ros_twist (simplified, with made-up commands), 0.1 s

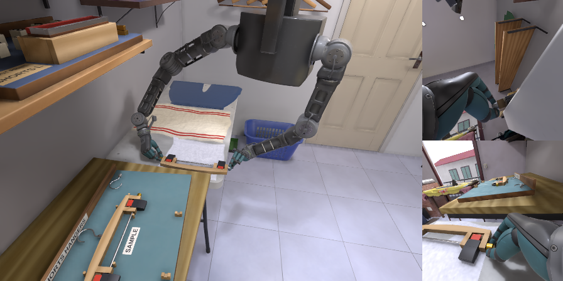R 402 -374 756, -22 63 -74, 95 32 -1, 2, tips 15 35 124, 16 60 126, 7 44 63, -10 42 56. L 271 -44 753, 95 -9 -31, -32 -11 -94, 4, tips 15 -33 124, 16 -59 126, 7 -45 62, -10 -43 55. Base. Camera 1095 288 1500, -73 -39 -56, -50 87 4

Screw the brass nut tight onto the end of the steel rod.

right_twist: {linear: {x: 0.000, y: 0.000, z: 0.000}, angular: {x: 0.00, y: 0.00, z: 0.00}}
right_gripper: {position: 0.000}
right_thumb: {thumb_x: 0.000, thumb_y: 0.000, thumb_z: 0.000}
right_index: {index_x: 0.000, index_y: 0.000, index_z: 0.000}
right_middle: {middle_x: 0.000, middle_y: 0.000, middle_z: 0.000}
right_ring: {ring_x: 0.000, ring_y: 0.000, ring_z: 0.000}
left_twist: {linear: {x: 0.000, y: 0.000, z: 0.000}, angular: {x: 0.00, y: 0.00, z: 0.00}}
left_gripper: {position: 0.000}
left_thumb: {thumb_x: -0.001, thumb_y: 0.025, thumb_z: 0.009}
left_index: {index_x: -0.004, index_y: -0.023, index_z: 0.004}
left_middle: {middle_x: 0.000, middle_y: 0.000, middle_z: 0.000}
left_ring: {ring_x: 0.000, ring_y: 0.000, ring_z: 0.000}
cmd_vel: {linear: {x: 0.000, y: 0.000}, angular: {z: 0.00}}
